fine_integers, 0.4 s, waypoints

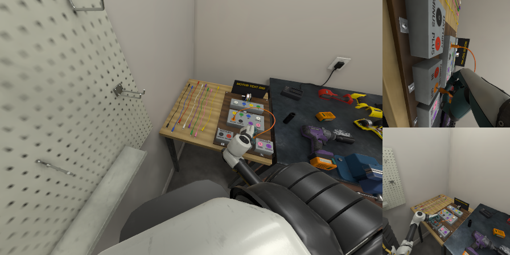R 271 -484 70, -27 -76 -59, 94 -33 0, 0, tips 17 36 106, 20 57 108, 6 45 63, -10 43 56, -22 42 51. Base. Head -22 53. Camera 60 -32 666, 55 -22 -81, -37 -93 0
27125,-48402,6982,19717,13939,-9960,0,1747,3577,10586,1979,5652,10761,621,4478,6281,-1040,4305,5592,-2181,4207,5097,0,0,0,-3817,9314

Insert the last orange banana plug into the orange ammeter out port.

27395,-47519,7087,19718,13952,-9964,0,1911,4882,9884,2083,4449,9960,619,4476,6290,-1057,4314,5559,-2132,4205,5126,5,-7,0,-3815,9309
